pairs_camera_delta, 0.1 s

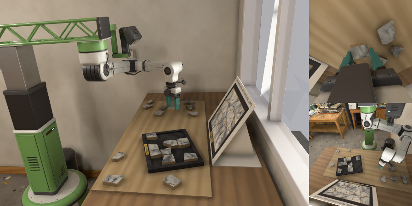R 110 21 1432, 8 93 35, -67 -21 71, 53. Base. Camera 605, -7 -93 -35

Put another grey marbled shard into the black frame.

position x=+2 y=+19 z=-55 rotation rx=-0.8 ry=-9.9 rz=-3.7 grip=-10 | base forward=+0 left=+0 turn_left=+0.0
